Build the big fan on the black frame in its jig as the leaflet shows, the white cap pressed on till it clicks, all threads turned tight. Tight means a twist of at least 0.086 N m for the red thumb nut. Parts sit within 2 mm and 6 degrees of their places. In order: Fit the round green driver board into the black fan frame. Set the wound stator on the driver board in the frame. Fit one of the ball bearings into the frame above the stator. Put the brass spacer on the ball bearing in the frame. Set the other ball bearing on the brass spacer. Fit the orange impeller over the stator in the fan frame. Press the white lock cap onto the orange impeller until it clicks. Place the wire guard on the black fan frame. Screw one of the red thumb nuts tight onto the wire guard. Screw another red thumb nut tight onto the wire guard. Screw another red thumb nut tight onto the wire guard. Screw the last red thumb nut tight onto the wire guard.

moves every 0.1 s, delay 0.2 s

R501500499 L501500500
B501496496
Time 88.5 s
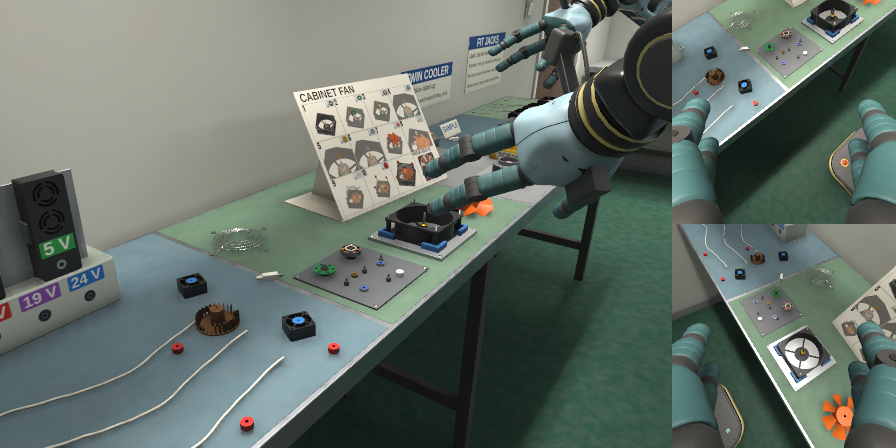C523 R581529495423560477465491593112t519434631i519566631m481566631r481434631e690530526 L538543371475564573597512523112t519566631i519434631m481434631r481566631e595569316

B503485484
L502499501 B506471468
B508458455
R505501508 B510448445
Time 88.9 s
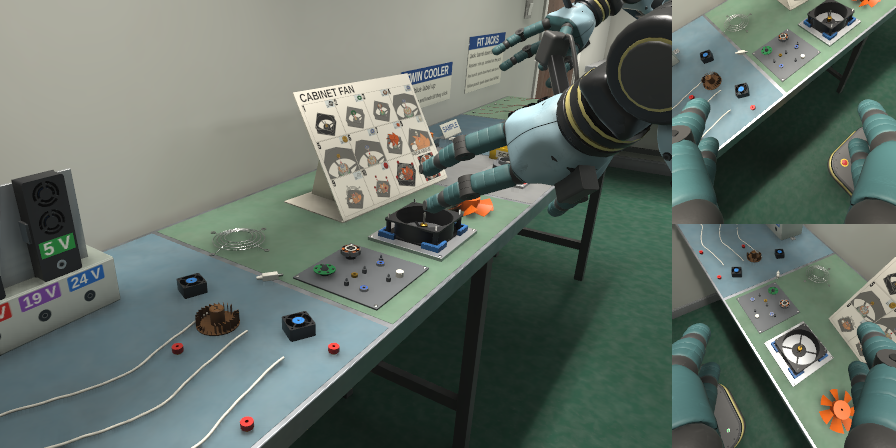C523 R583529497423560479467491594112t519434631i519566631m481566631r481434631e693530528 L538543374477564574597511521112t519566631i519434631m481434631r481566631e595569319

L503498504 B510442440
B510442439
B509447443
B508455451
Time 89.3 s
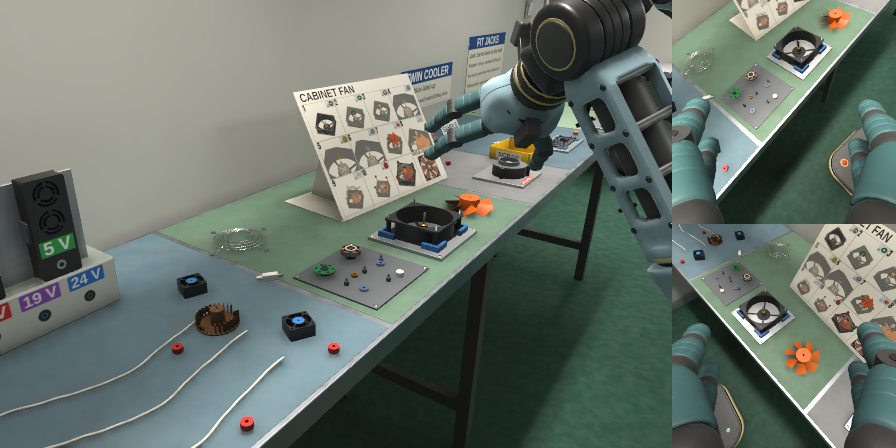C523 R613529532420560493485492598112t519434631i519566631m481566631r481434631e722529539 L547543418490564576599512503112t519566631i519434631m481434631r481566631e592569348

B507466464
R498499496 B504480479
hold
hold
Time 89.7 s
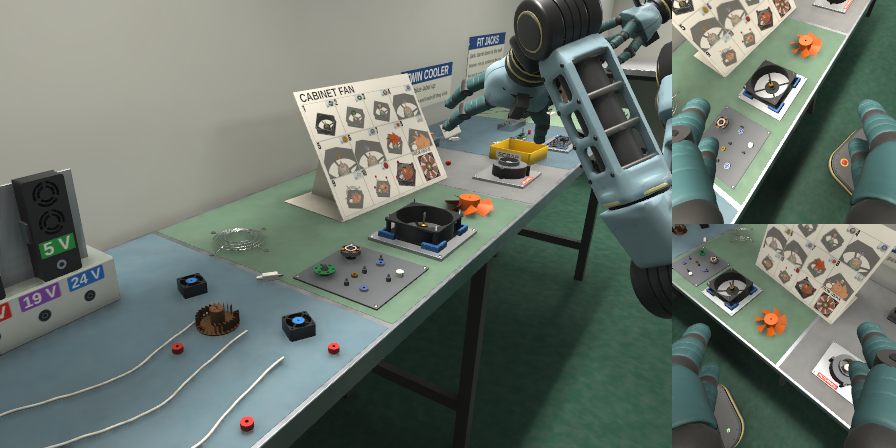C523 R640529551420559503498492600112t519434631i519566631m481566631r481434631e749530545 L559542448500564577599512490112t519566631i519434631m481434631r481566631e593569375

hold
hold
hold
hold
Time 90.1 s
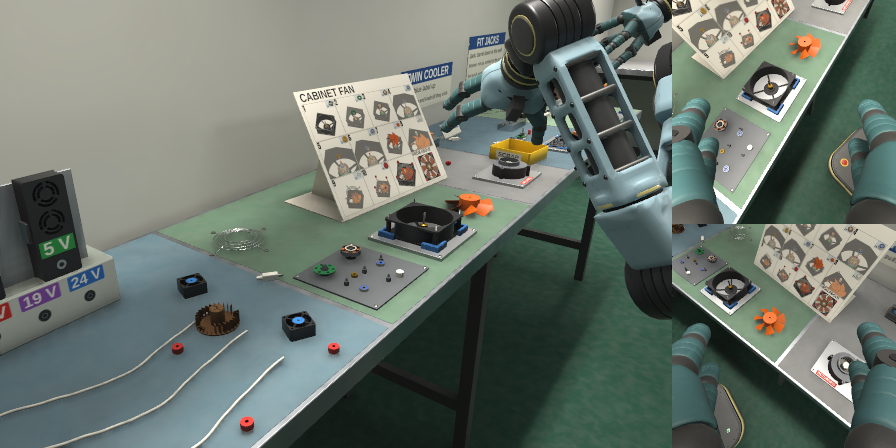C523 R639529550420560504498491600112t519434631i519566631m481566631r481434631e752530545 L557543447501564577599511490112t519566631i519434631m481434631r481566631e594569377

hold
hold
hold
hold
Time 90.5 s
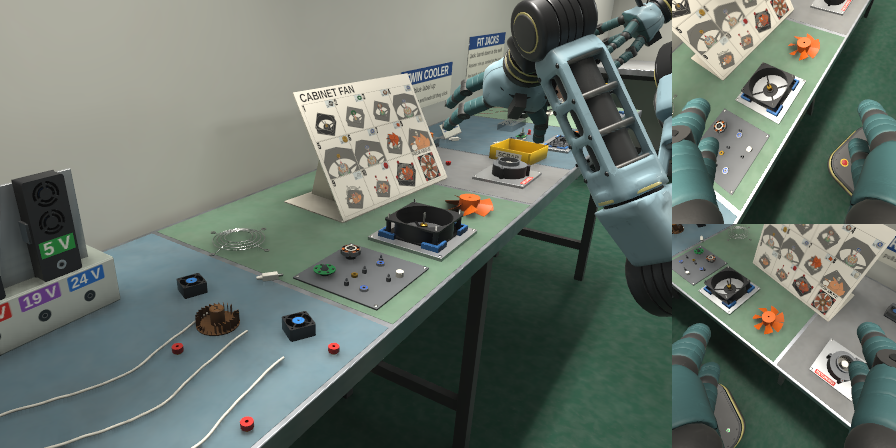C523 R640529552420560504498491600112t519434631i519566631m481566631r481434631e752530545 L558543448500564577599512490112t519566631i519434631m481434631r481566631e593569377

hold
L493506502t500497500i500504500m500504500r500496500e503496494
L482514503t500488500i500512500m500512500r500488500e505492490
L468525505t500488500i500512500m500512500r500488500e502492491
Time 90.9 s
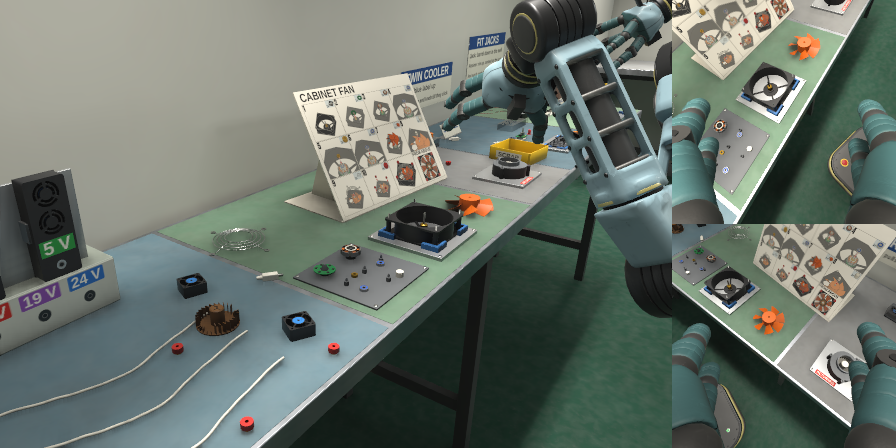C523 R639529551420560504498491600112t519434631i519566631m481566631r481434631e752530545 L558543448500564577599512490112t519566631i519434631m481434631r481566631e593569377

L458533507t500489500i500511500m500511500r500489500e497494496
L450539509t500489500i500511500m500511500r500489500
L446543510t500489500i500511500m500511500r500489500
L445544510499499501500t500489500i500511500m500511500r500489500
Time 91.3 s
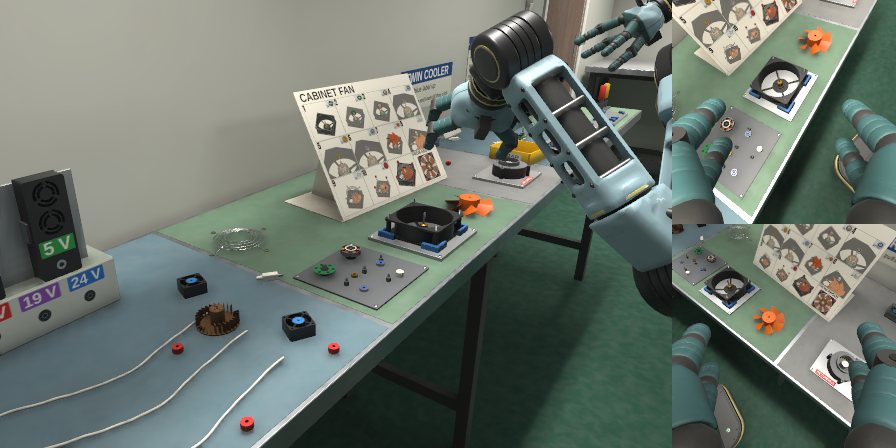C523 R640529551420560504498491600112t519434631i519566631m481566631r481434631e752530545 L547552450501564577599511489089t519552631i519447631m481447631r481553631e594566375

L446544510496497501500t500489500i500511500m500511500r500489500
L451539510489493501500t500489500i500511500m500511500r500489500
L457534510480489500500t500489500i500511500m500511500r500489500
L462529509474487499500t500488500i500512500m500512500r500488500
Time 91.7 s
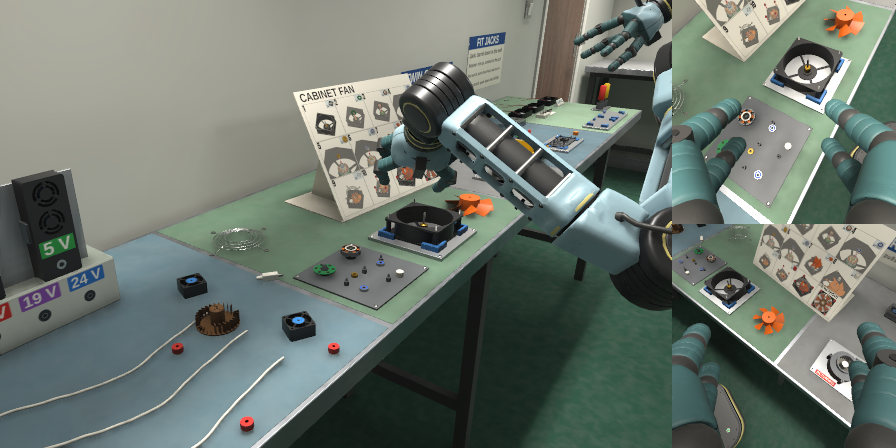C523 R639529551420560504498491600112t519434631i519566631m481566631r481434631e752530545 L528567455501565576599510490062t519538631i519460631m481460631r481540631e587565377

L464527509472486498500t500495500i500512500m500512500r500488500
L465526509471485497500t500494500i500506500m500506500r500494500
L467525509472485496500t500498499
L472522507476487496500t500493498i500508498m500508498r500492498
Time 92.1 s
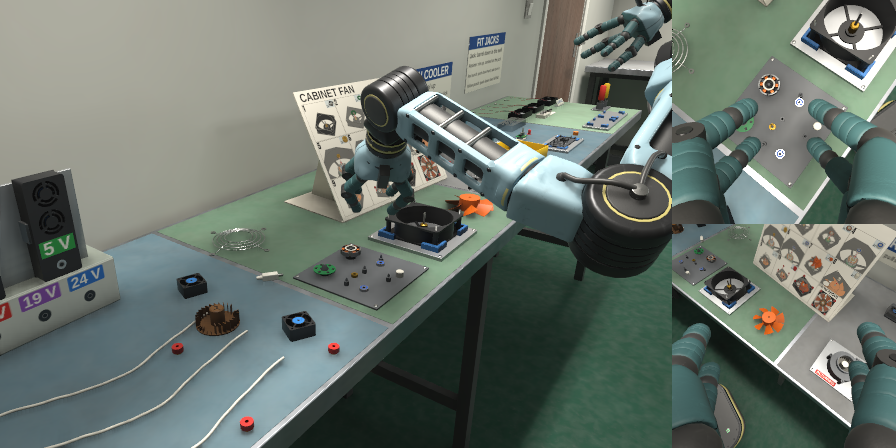C523 R639529551420560504498491600112t519434631i519566631m481566631r481434631e752529545 L514578458494585553600506501037t519527631i519473632m481473632r481527632e573554378

L479518505481491496500t500499499i500502499m500502499r500498499
L480514498484491497500t500496499i500508498m500508498r500492498e470397535
L478512494485490498500t500501501i500499500m500499500r500501500e476404550
L477517500483489496500t500501501e478434571
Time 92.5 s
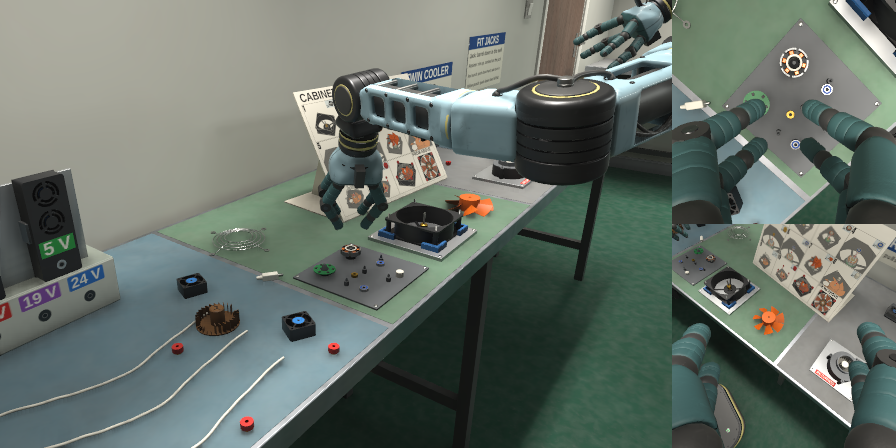C523 R639529551420560504498491600112t519434631i519566631m481566631r481434631e752529545 L505587461495596527599502512028t519522630i519478631m481478631r481522631e558532385

L477523509482489494500i500497501m500497501r500503501
L482528512485492495500
L488528509491495497500
L494519503496498499500
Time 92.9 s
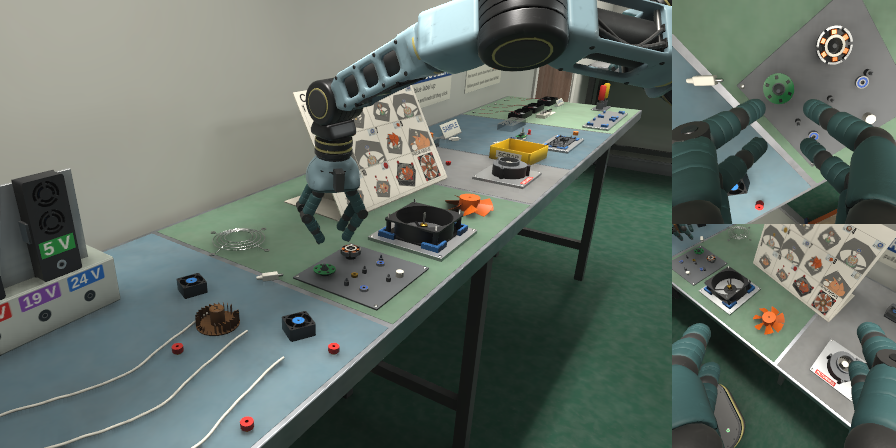C523 R639529551420560504498491600112t519434631i519566631m481566631r481434631e752530545 L497593460498600506597501525029t519523631i519477631m481477631r481523631e550506406

hold
hold
hold
hold
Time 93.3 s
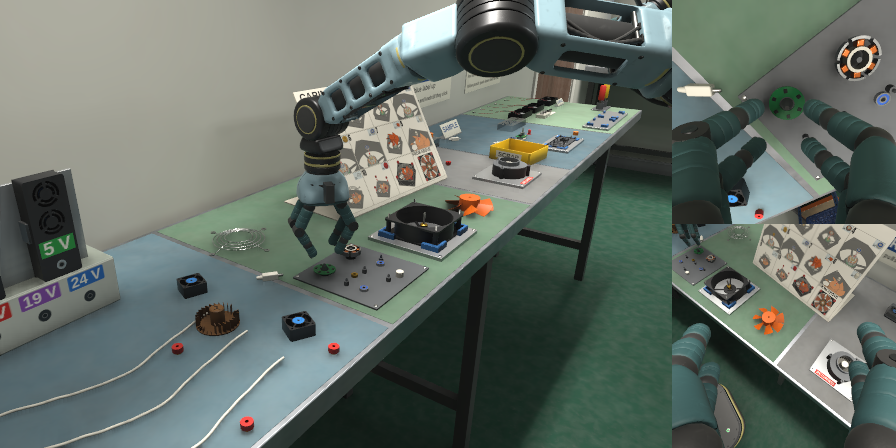C523 R639529551420560504498491600112t519434631i519566631m481566631r481434631e752529545 L494600462500600500596500527030t519523631i519477631m481477631r481523631e547509419

hold
hold
hold
L502498498
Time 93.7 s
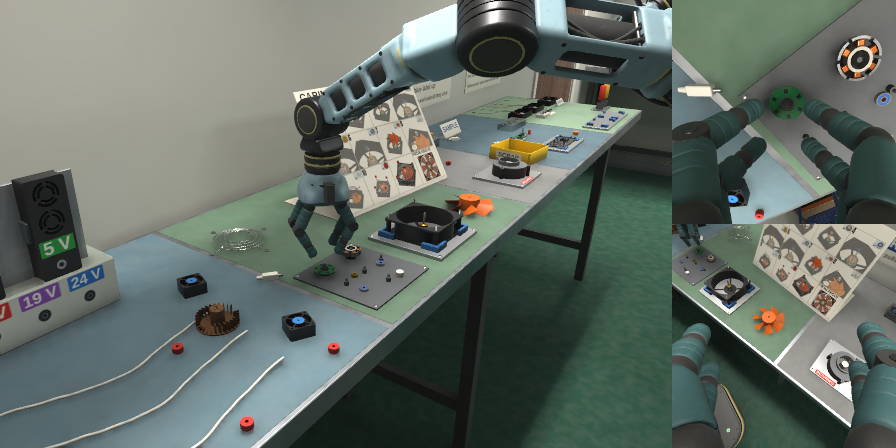C523 R639529551420560504498491600112t519434631i519566631m481566631r481434631e752530545 L494600462500600500596500527030t519523631i519477631m481477631r481523631e547509419

hold
hold
hold
L502506501
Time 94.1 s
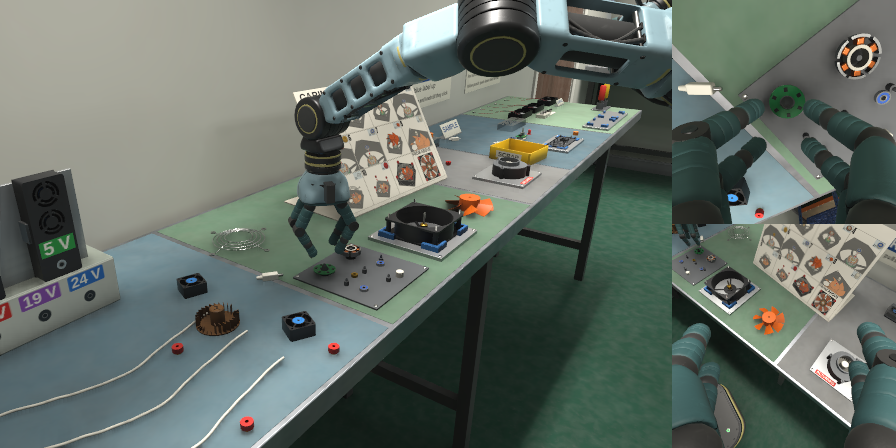C523 R639529551420560504498491600112t519434631i519566631m481566631r481434631e752529545 L494600461500600500596500527030t519523631i519477631m481477631r481523631e547508418

L503512502
L504518502500500499500
L504521502e499505519
L504521501e501498528
L502516501e503493534
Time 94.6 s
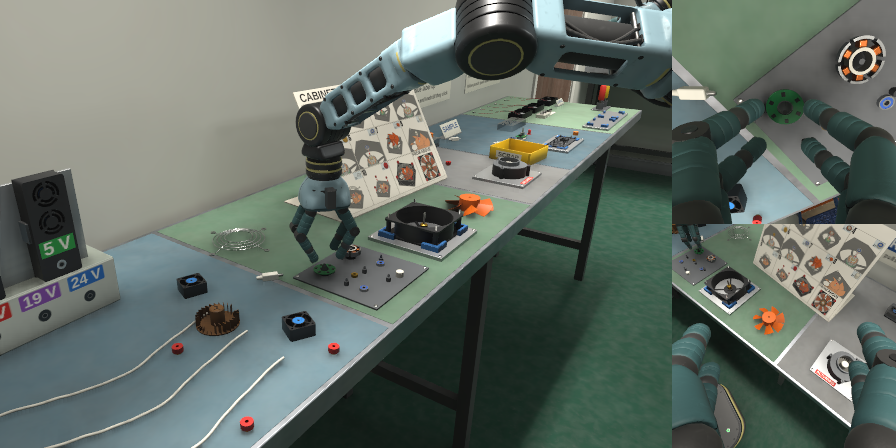C523 R639529551420560504498491600112t519434631i519566631m481566631r481434631e752529545 L495603462500600500596500527030t519523631i519477631m481477631r481523631e547510420

L500508499e503494525
L499502499e502498514
Le501500504
hold
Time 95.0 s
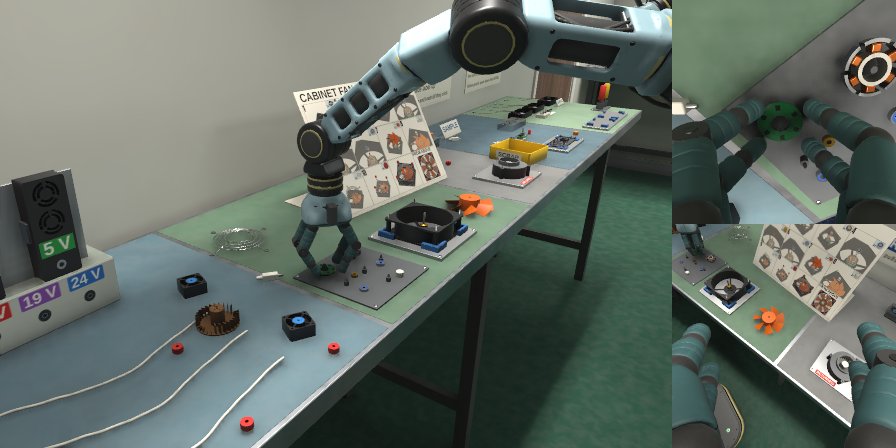C523 R639529551420560504498491600112t519434631i519566631m481566631r481434631e752530545 L495609463501600500596499527030t519523631i519477631m481477631r481523631e547509429

hold
Lt500495500i500505500m500505500r500495500
L500499499500499500500
Lt500495500i500505500m500505500r500495500e501500504
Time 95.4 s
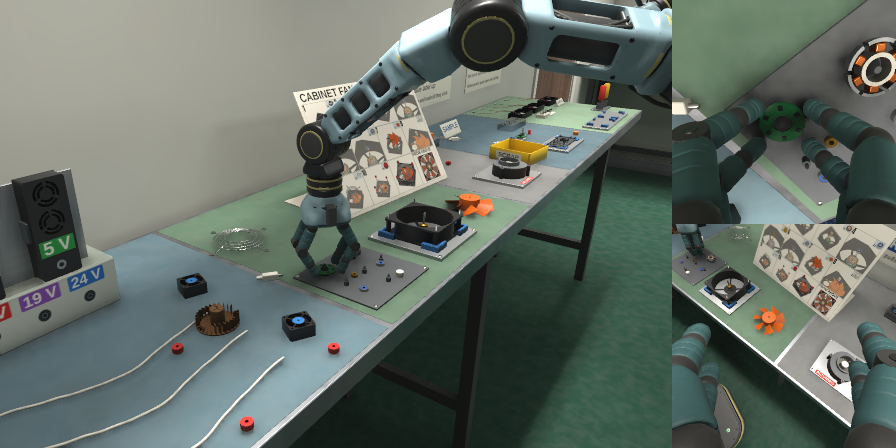C523 R639529551420560504498491600112t519434631i519566631m481566631r481434631e752530545 L495610462501600500596499527030t519523631i519477631m481477631r481523631e548509430

L500499499500498500500t500495500i500505500m500505500r500495500
Lt500495500i500505500m500505500r500495500
Lt500495500i500505500m500505500r500495500
L501499499500499500500t500495500i500505500m500505500r500495500
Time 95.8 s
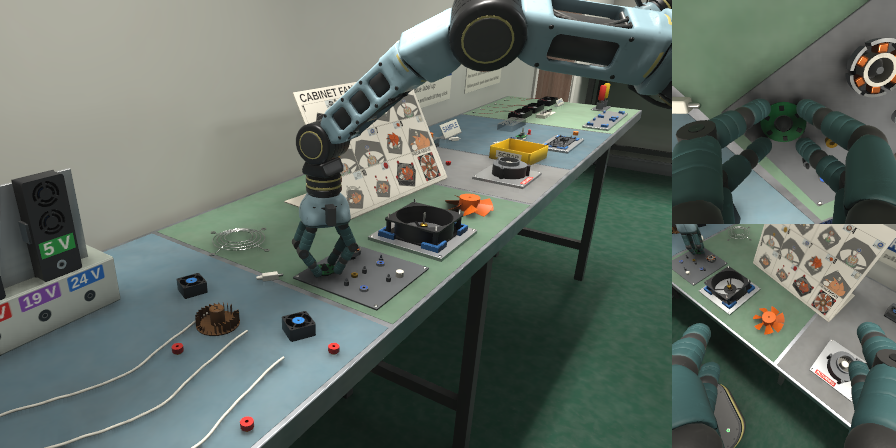C523 R639529551420560504498491600112t519434631i519566631m481566631r481434631e752530545 L495610462501600500596499528018t519517631i519482631m481482631r481518631e548509431

Lt500495500i500505500m500505500r500495500
Lt500495500i500506500m500505500r500495500
Lt500499500i500506500m500501500r500495500
Lt500497498i500504498m500505498r500495498
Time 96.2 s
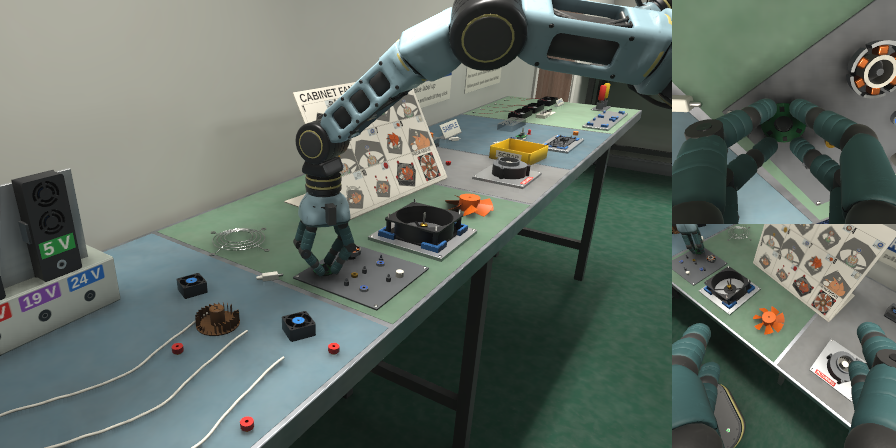C523 R639529551420560504498491600112t519434631i519566631m481566631r481434631e752530545 L495609462501600500595499530009t519512631i519487631m481487631r481512631e548508431

L501500499t500494497i500509496m500510496r500490496
R501494499e500494500 L501496499t500491496i500511494m500513494r500487494e501495504
R501486499e500486500 L501487499e500486503
R501478499e500478500 L501478499e500478502
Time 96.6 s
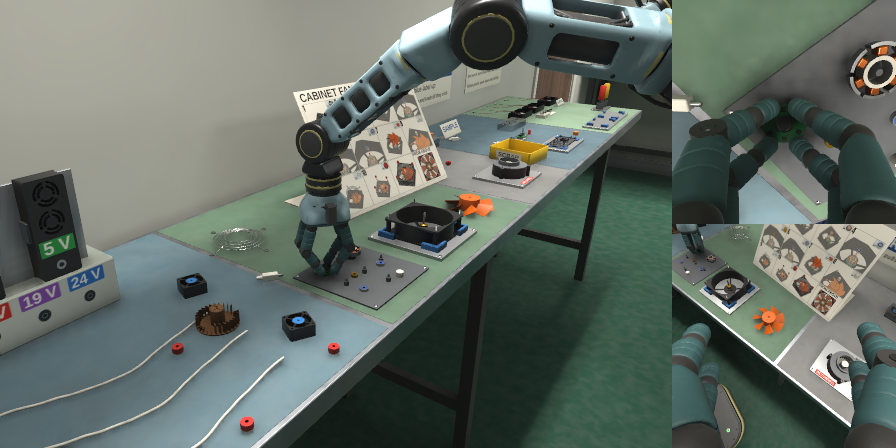C523 R639529551420560504498491600112t519434631i519566631m481566631r481434631e752530545 L495609462501600500595499530006t519511631i519489631m481487632r481512632e548508431

R502475499e499475501 L502473500e500475501
R502477499e499477501 L502476499e500478501
R501484499e499485501 L501484500e501486501
Re499494501 Le500495501
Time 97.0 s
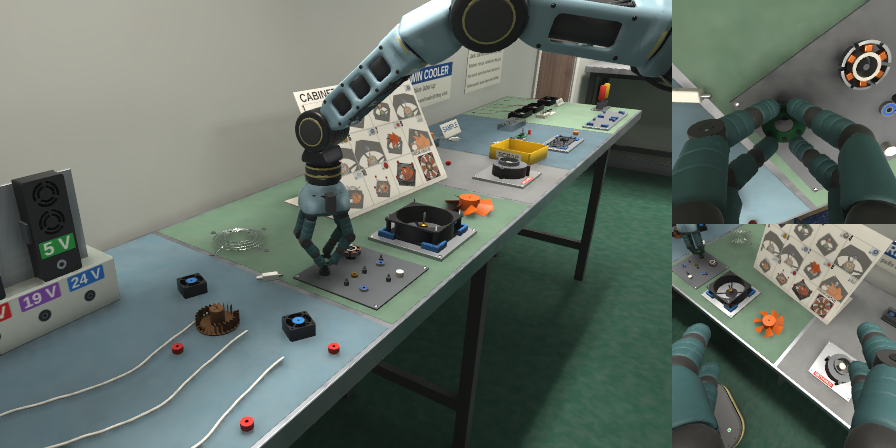C523 R639523551420560504498491600112t519434631i519566631m481566631r481434631e752523545 L495603462501600500595499530005t519510631i519488631m481487632r481512632e548502432

R501498500
L501499499
hold
hold
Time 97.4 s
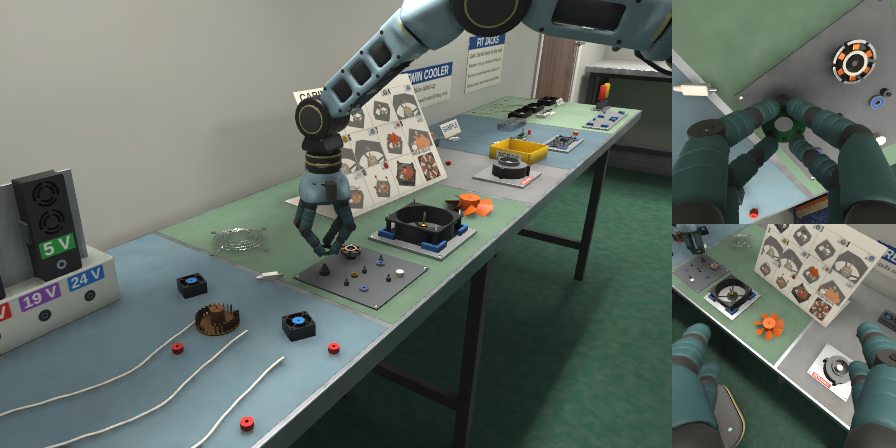C523 R639519551420560504498491600112t519434631i519566631m481566631r481434631e752519545 L495600462501600500595499530005t519510631i519488631m481487632r481512632e548498432

L503487499
L507475500
L521465501
L538463501e513456480
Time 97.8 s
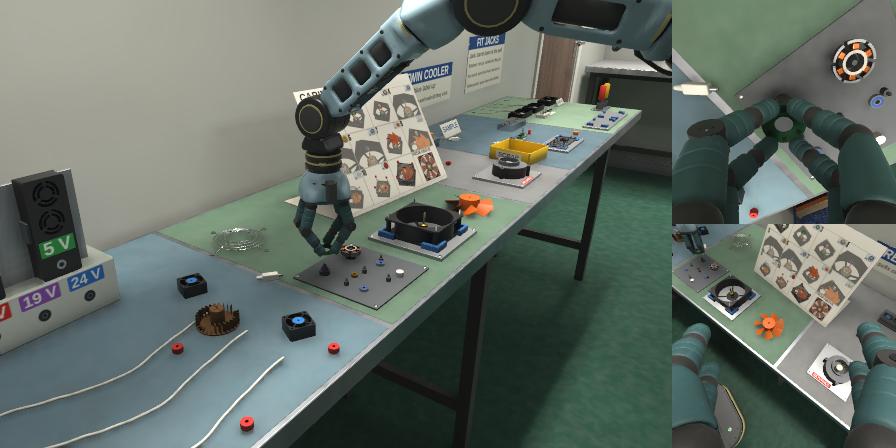C523 R639519551420560504498491600112t519434631i519566631m481566631r481434631e752519545 L495599462501600500595499530005t519510631i519488631m481487632r481512632e548498431

L556471502e515457474
R502499499 L568481503500500500500e515464473
L572491504e514473478
L569496504e511482481
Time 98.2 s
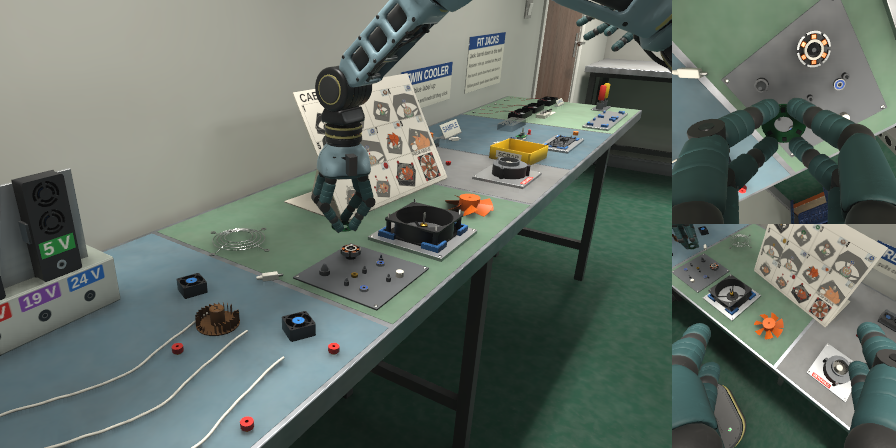C523 R639519551420560504498491600112t519434631i519566631m481566631r481434631e752519545 L505588463500600500595500530005t519510631i519488631m481487632r481512632e552484425

L558499504e507490485
L544499503e503496488
L527500501
hold
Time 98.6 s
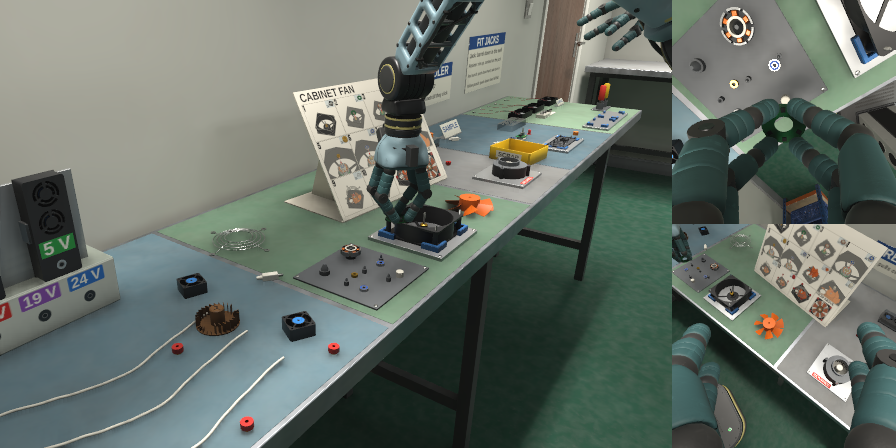C523 R639519551420560504498491600112t519434631i519566631m481566631r481434631e752520545 L528585464499600500595501530005t519510631i519488631m481487632r481512632e556476418

hold
hold
hold
hold
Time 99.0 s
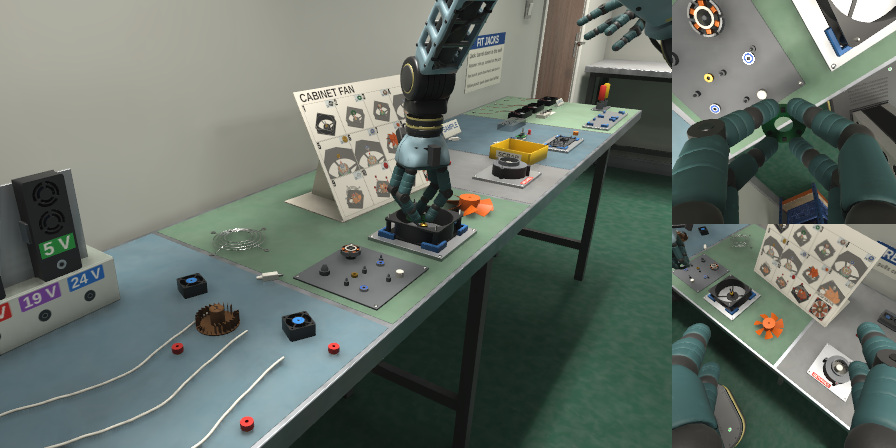C523 R639519551420560504498491600112t519434631i519566631m481566631r481434631e752519545 L535585464500600500595500530005t519510631i519488631m481487632r481512632e557475416

L501499498501500500500e499503494
L501498495e498507486
L500498492502501501500e498511475
L500499490503501502500e497519466
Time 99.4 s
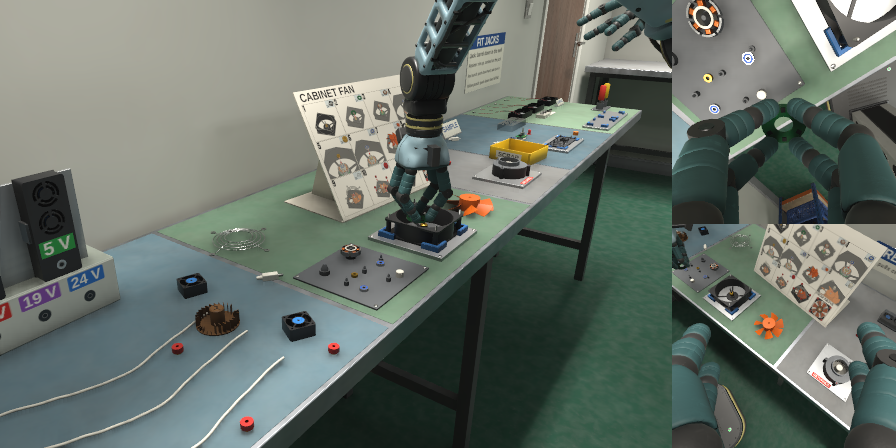C523 R639519551420560504498491600112t519434631i519566631m481566631r481434631e752519545 L535585464500600500595500530005t519510631i519488631m481487632r481512632e556475415

L500500490504502503500e497528459
L501501493504502503500e497538455
L501502496505503504500e498551455
L501504504506503504500e499558460
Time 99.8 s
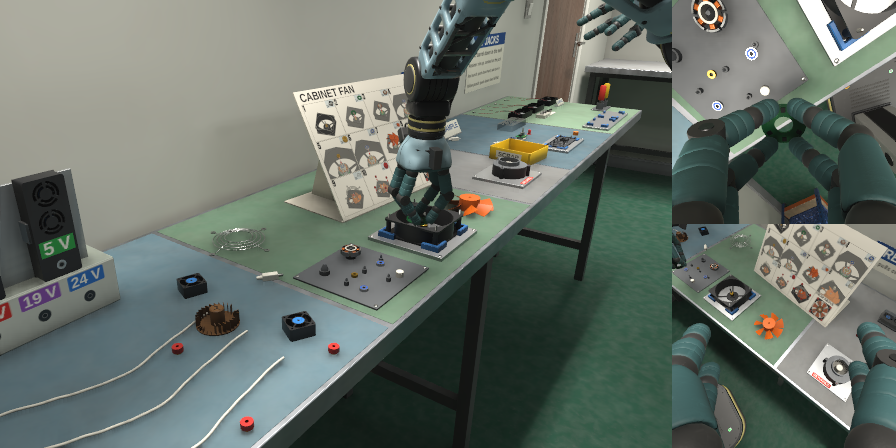C523 R639519551420560504498491600112t519434631i519566631m481566631r481434631e752520545 L535585461498600504596501528005t519510631i519488631m481487632r481512632e556481404

L501504511506503505500e499541477
L502503516505501504500e497532492
L502501516504500503500e497522498
L502500514503500502500e498530496
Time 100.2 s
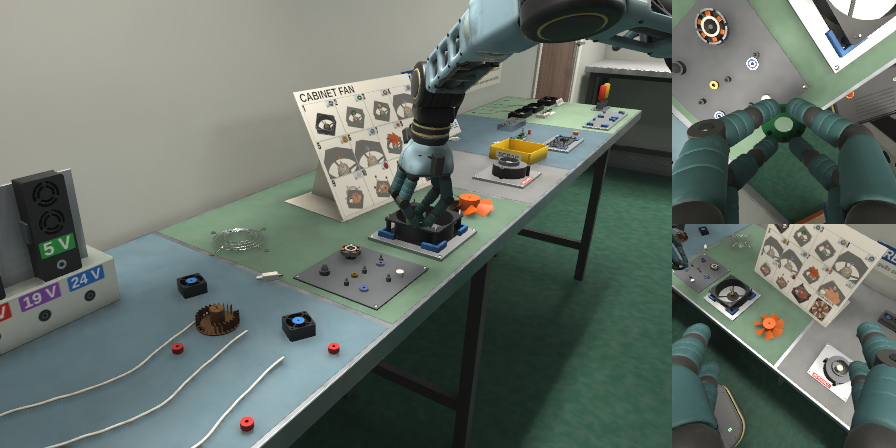C523 R639519551420560504498491600112t519434631i519566631m481566631r481434631e752520545 L535586462495599510597503525005t519510631i519488631m481487632r481512632e555498390

L501499510503500502500e503547490
L501499508e507564489
L501498511503498502500e510571495
L502496516503498502500e510568505
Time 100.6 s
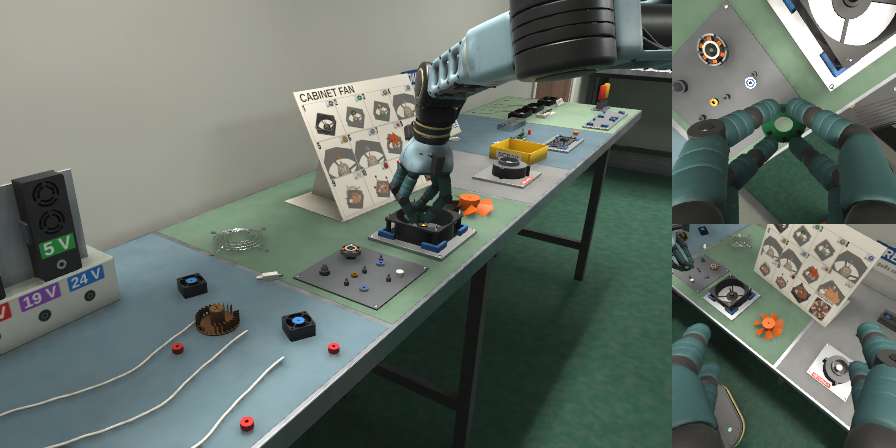C523 R639519552420560504498491600112t519434631i519566631m481566631r481434631e752519545 L535587468492599514597505525005t519510631i519488631m481487632r481512632e555508389

L503495521503497502500e509559513
L504493522503497502500e508550518
L504493520503498503500e507539519
L504494515502498502500e506529516
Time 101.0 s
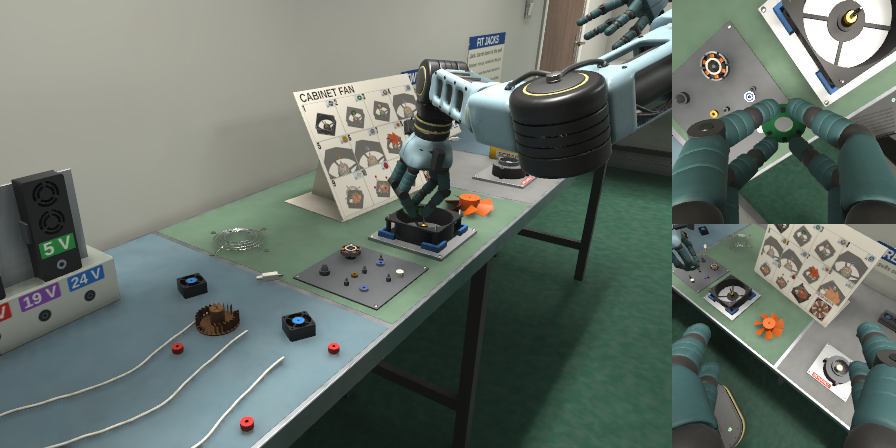C523 R639519551420560504498491600112t519434631i519566631m481566631r481434631e752520545 L535585474489598518596505528005t520510631i519488631m481487632r481512632e558531389

L503496509e503516511
L502498504501499501500e501507507
L501499501e501503502
hold
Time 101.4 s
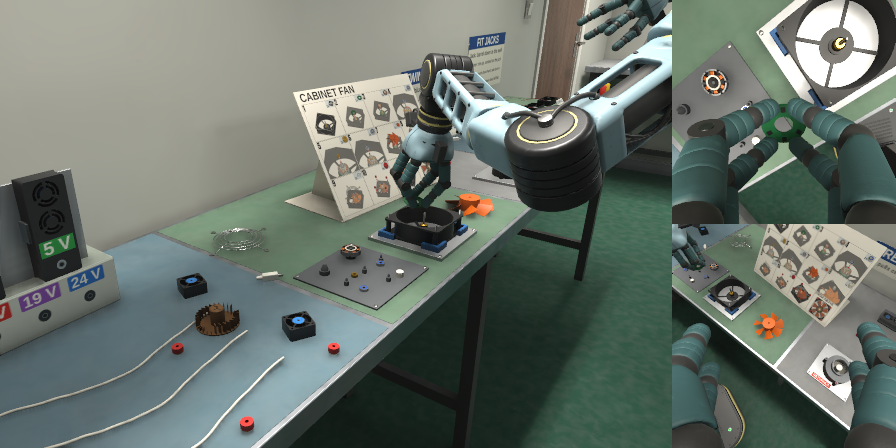C523 R639519551420560504498491600112t519434631i519566631m481566631r481434631e752519545 L536584479487597519595507530005t520510631i519488631m481487632r481512632e560542395

hold
L501500500
L504503508498500499500
L507507518496500497500
L512512532493500495500
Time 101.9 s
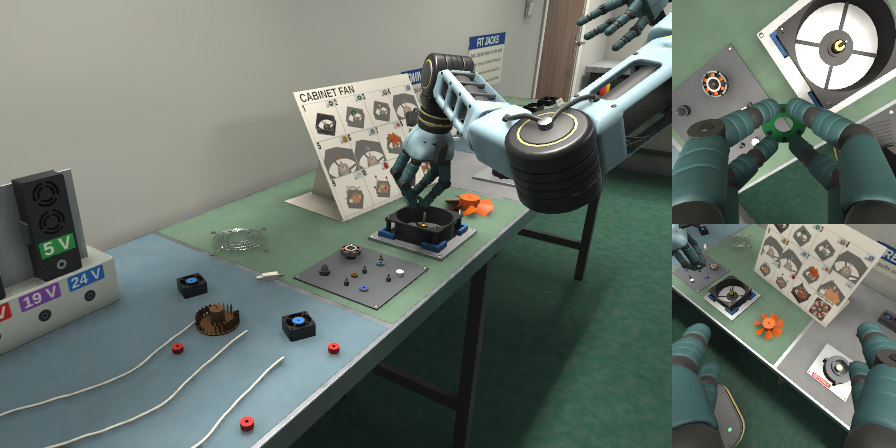C523 R639519551420560504498491600112t519434631i519566631m481566631r481434631e752519545 L536584480487597520595507531005t520510631i519488631m481487632r481512632e560543395

L515516543490500493500
L518519549487500492500
L519520548487501492500e500509571
L516519538490501494500e502503554
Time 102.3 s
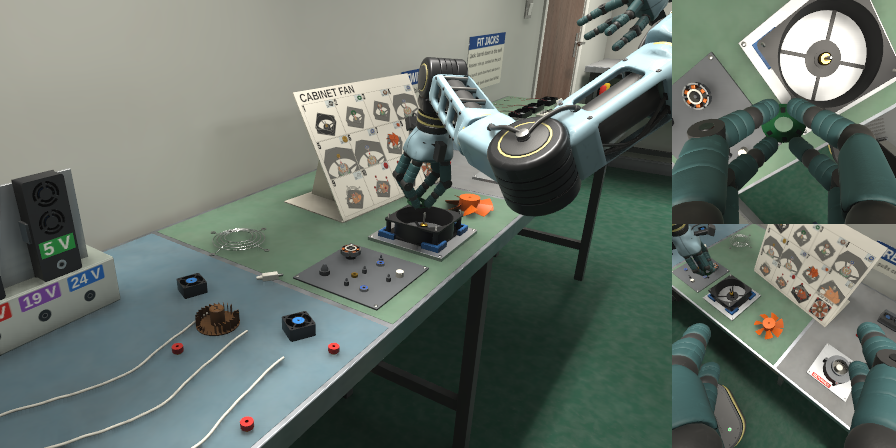C523 R639519551420560504498491600112t519434631i519566631m481566631r481434631e752519545 L539588489492599512595504531005t520510631i519488631m481487632r481512632e559549408

L512518526494500496500
L506512513
L503506504
hold
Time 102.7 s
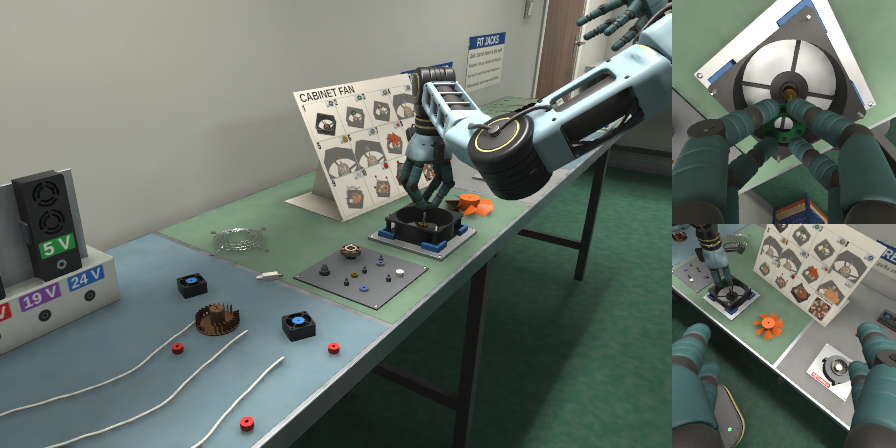C523 R639519552420560504498491600112t519434631i519566631m481566631r481434631e752519545 L545595503500600499596500530005t520510631i519488631m481487632r481512632e560551429

hold
L500500499
hold
L499500500
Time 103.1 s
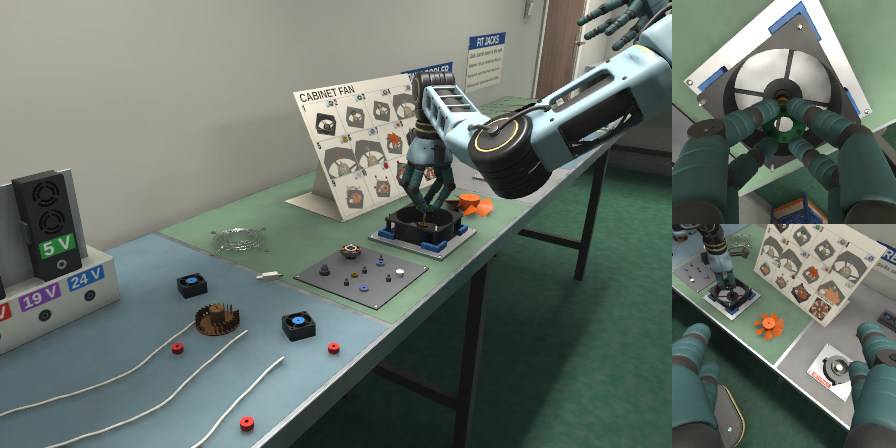C523 R640519551420560504498491600112t519434631i519566631m481566631r481434631e752519545 L546596504501600498595500530005t520510631i519488631m481487632r481512632e560552431

L499501500501500501500
L499501500
L500503499
L500506499
L500510499
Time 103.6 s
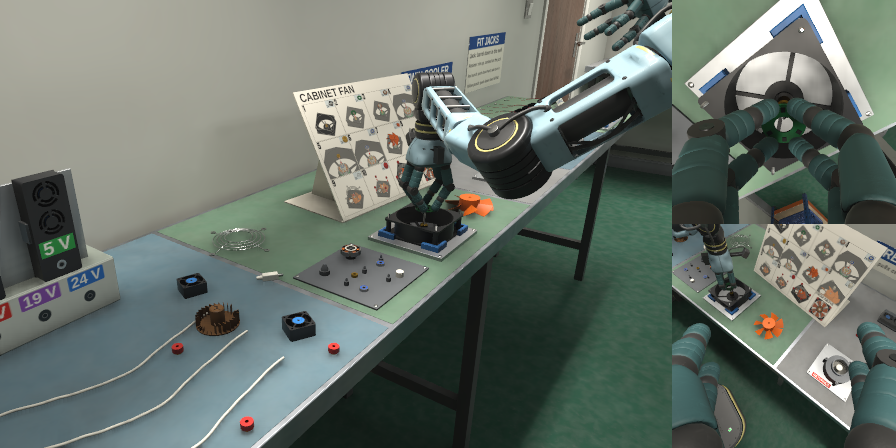C523 R639519551420560504498491600112t519434631i519566631m481566631r481434631e752519545 L545597504500600499595500530005t520510631i519488631m481487632r481512632e560552431

L500514499
L500517499
L501519499
L501519499
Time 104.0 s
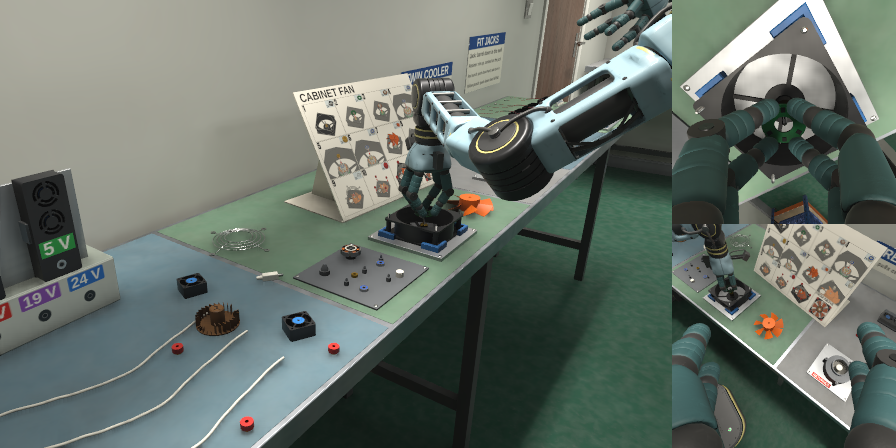C523 R640519551420560504498491600112t519434631i519566631m481566631r481434631e752519545 L545600504500600499595500530005t520510631i519488631m481487632r481512632e561553430

L501517499
L500513499
L500508499
hold
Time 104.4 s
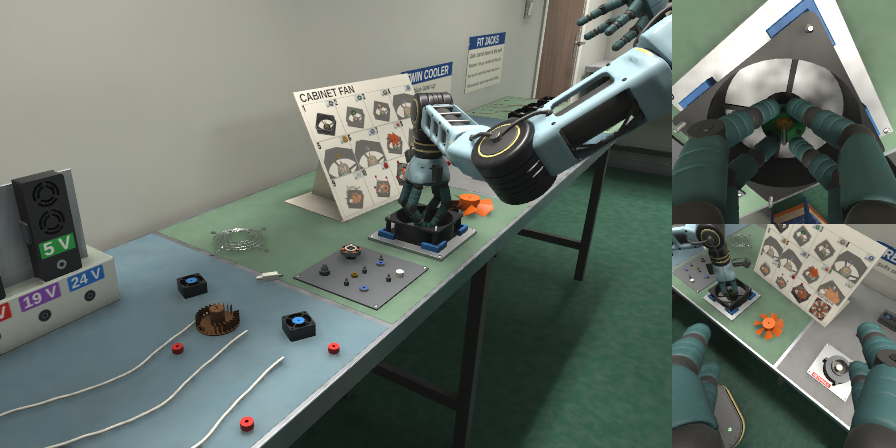C523 R640519551420560504498491600112t519434631i519566631m481566631r481434631e752519545 L545607504500600499595500530005t520510631i519488631m481487632r481512632e562554430

hold
Lt499493497
Lt499497498i500507497m500508496r500493496
Lt499505499i500498499m500499498r500502498
Lt499511500i500491500m500492499r500508499
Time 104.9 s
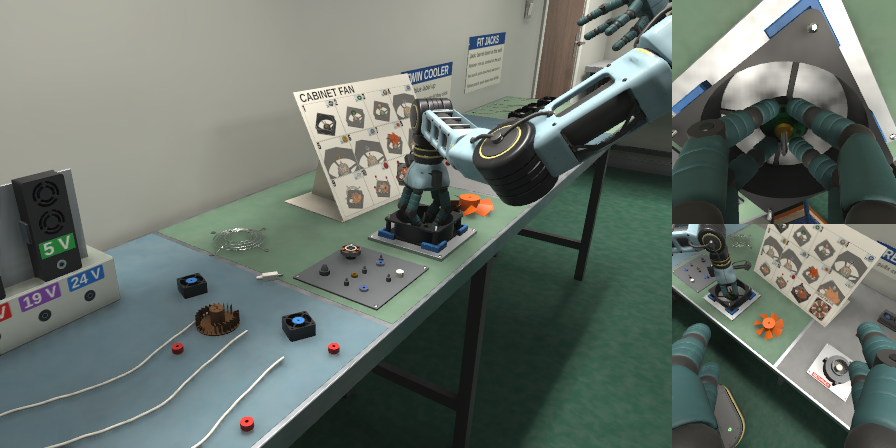C523 R640519551420560504498491600112t519434631i519566631m481566631r481434631e752519545 L545609504500600499595500530005t520510631i519488631m481487632r481512632e562554430

Lt499511501i500490501m500491500r500509500
Li500490501m500492501r500509501
Li500496501m500496501r500504501
Li500499500m500499500r500501500
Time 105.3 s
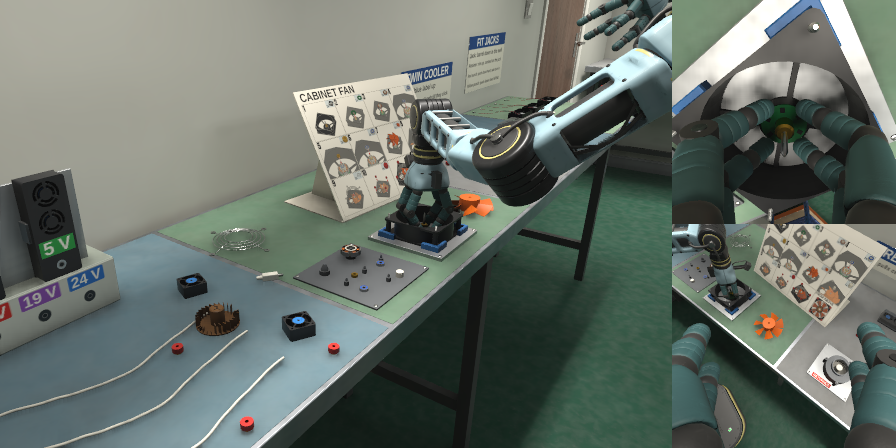C523 R639519551420560504498491600112t519434631i519566631m481566631r481434631e752519545 L545609504500600499595500530020t519519631i519483631m481482630r481518630e562554430

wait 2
L501488499t500506500i500494500m500494500r500506500
L499475498
L489463491500502500500
L476459483500505500500r500502500e488486491
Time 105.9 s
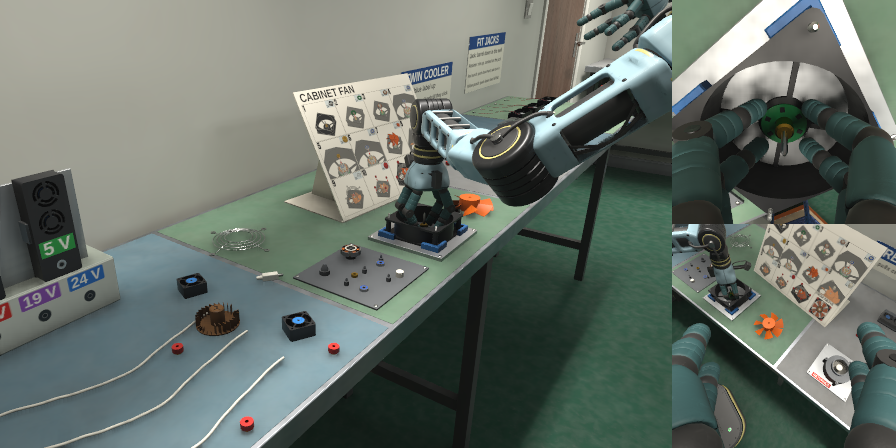C523 R639519551420560504498491600112t519434631i519566631m481566631r481434631e752519545 L545608504500600499595500530029t518523631i519478631m481478631r481522631e562554430

L461467471500508500500
L448479463500510500500
L441491457500512500500
L439499456501512500500
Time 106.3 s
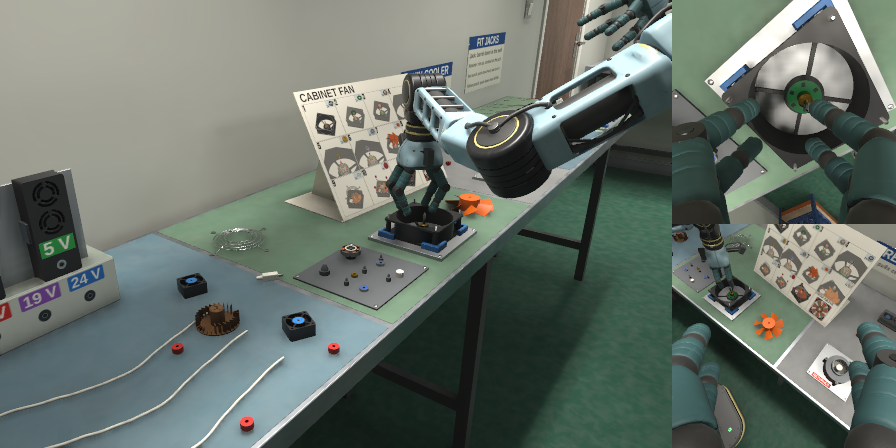C523 R640519551420560504498491600112t519434631i519566631m481566631r481434631e752519545 L538595500500600500597500525038t518527631i519473631m481473631r481527631e558550426

L442509458501512500500
L448517463501511501500
L463524473500508501500
L478526483
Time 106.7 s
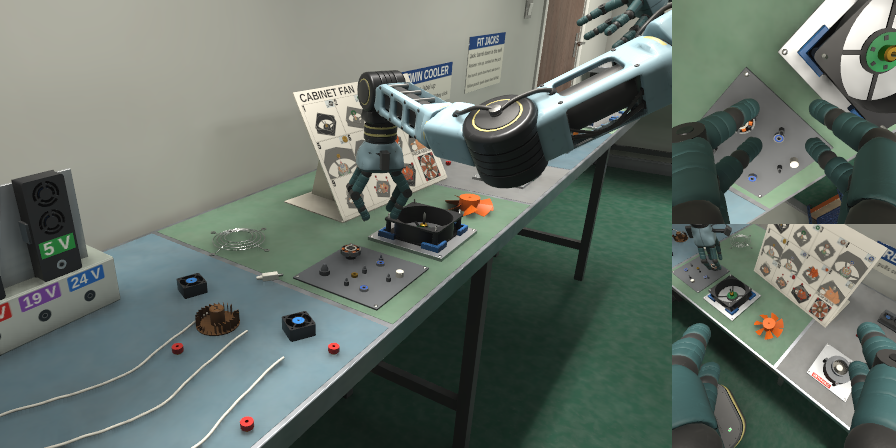C523 R639519551420560504498491600112t519434631i519566631m481566631r481434631e752519545 L517594486501600500599499511038t518527631i519473631m481473631r481527631e554543418

L491519492
hold
hold
hold
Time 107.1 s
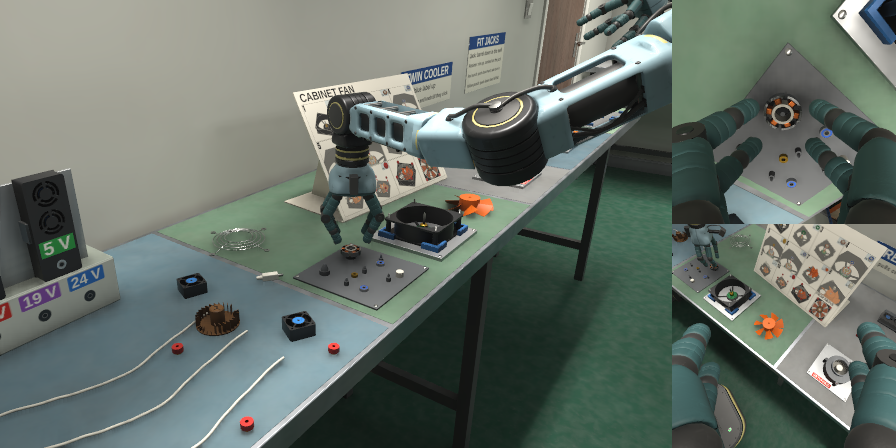C523 R639519551420560504498491600112t519434631i519566631m481566631r481434631e752519545 L507603478500600500600500504038t518527631i519473631m481473631r481527631e554543418

hold
L501506499e503506504
L502513500
L502517500
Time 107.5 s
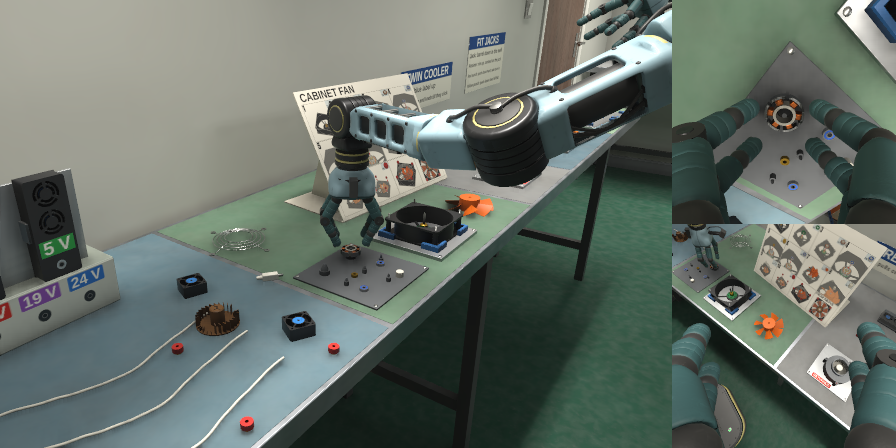C523 R639519551420560504498491600112t519434631i519566631m481566631r481434631e752519545 L507603478500600500600500504038t518527631i519473631m481473631r481527631e554543418

L502516499
L501511499
hold
hold
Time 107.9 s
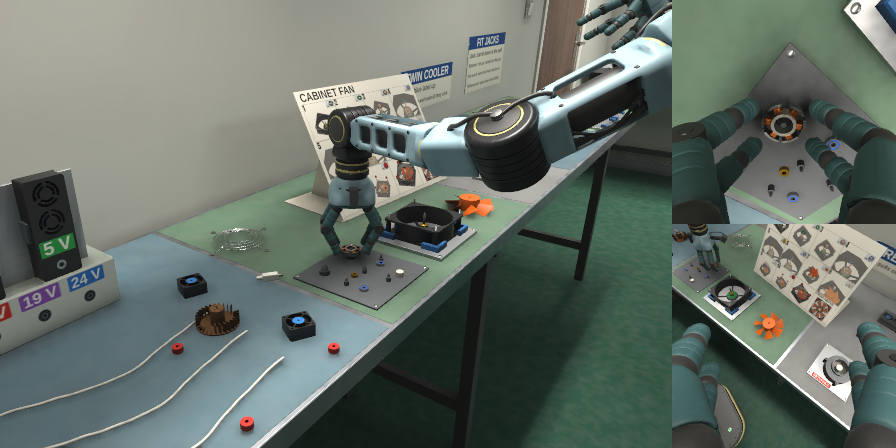C523 R639519551420560504498491600112t519434631i519566631m481566631r481434631e752519545 L507608478500600500600500504038t518527631i519473631m481473631r481527631e555545419

hold
Lt500495500i500505500m500505500r500495500
L501498499500499500500
Lt500495500i500505500m500505500r500495500
L501498499500498500500t500495500i500505500m500505500r500495500
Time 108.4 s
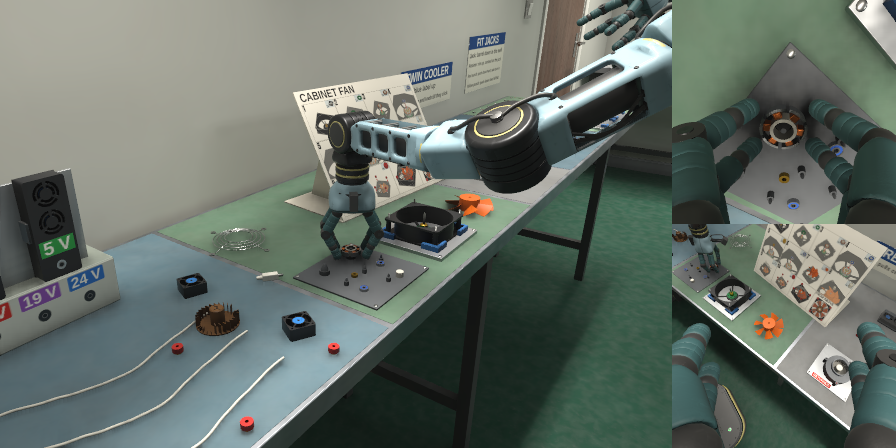C523 R639519551420560504498491600112t519434631i519566631m481566631r481434631e752519545 L507610478500600500600500504037t518526631i519474631m481474631r481526631e555546419

Lt500495500i500505500m500505500r500495500
Lt500495500i500505500m500505500r500495500
L501499500500499500500t500495500i500506500m500505500r500495500
Lt500499500i500501500m500499500r500495500
